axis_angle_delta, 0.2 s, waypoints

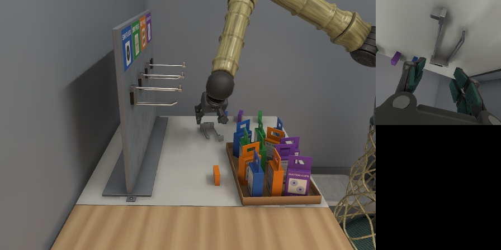R 693 -440 67, -32 -64 -70, 89 -45 0, 66. Camera 1418 489 522, -52 -76 -38, -83 56 -1

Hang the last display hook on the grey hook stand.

position: -0.3 -0.5 -3.1; gripper: 6.2
